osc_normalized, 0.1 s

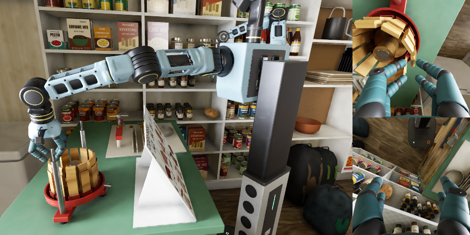R 376 -166 358, 0 0 -100, 0 100 0, 112, tips 19 -66 131, 19 66 131, -19 66 131, -19 -66 131. L 215 782 167, 23 -5 -97, 29 96 2, 17, tips 19 17 131, 19 -17 131, -19 -17 131, -19 16 131. Base. Camera -519 825 507, 76 -57 -31, -59 -81 3

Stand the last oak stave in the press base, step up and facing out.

[0.000, 0.000, 0.000, 0.000, 0.000, 0.000, -1.00, 0.000, 0.000, 0.000, 0.000, 0.000, 0.000, 0.000, 0.000, 0.000, 0.000, 0.000, 0.000, -0.004, -0.059, 0.093, 0.021, 0.028, -0.147, 0.67, 0.000, 0.000, 0.000, 0.000, 0.000, 0.000, 0.000, 0.000, 0.000, 0.000, 0.000, 0.000, 0.000, 0.000, 0.000]
